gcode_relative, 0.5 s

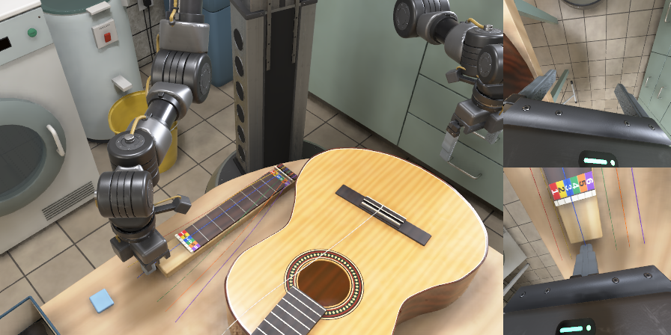R 474 -542 787, 0 0 -100, 95 30 0, 0. L 506 154 837, 0 0 -100, 0 100 0, 110. Base. Camera 1002 -568 1589, -62 28 -74, 41 91 -1

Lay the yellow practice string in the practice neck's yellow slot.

T1 G91 G1 X-0.2 Y-0.3 Z9.6 A0.0 B0.0 C0.0 S7.0
